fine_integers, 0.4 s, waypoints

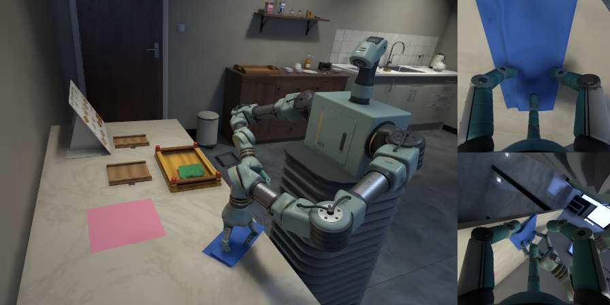R 314 -94 70, 11 79 -60, 9 60 80, 50, tips 0 -33 147, 28 16 147, -28 17 147. L 472 52 15, 0 0 -100, -90 44 0, 59, tips 0 38 147, 32 -19 147, -33 -19 147. Base. Camera 867 716 693, -42 -80 -43, -90 42 9
31432,-9410,7020,1980,27514,13669,4996,0,-3316,14662,2840,1649,14670,-2848,1656,14683,47169,5178,1536,-16684,26602,-20,5944,0,3784,14650,3228,-1915,14664,-3272,-1891,14655,0,0,0

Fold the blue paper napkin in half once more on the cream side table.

31462,-7901,6635,1978,27513,13671,5013,0,-3325,14660,2870,1682,14622,-2864,1610,14679,46002,4118,1402,-9670,29880,44,6001,0,3795,14649,3427,-1813,14664,-3257,-1909,14666,-3,8,2
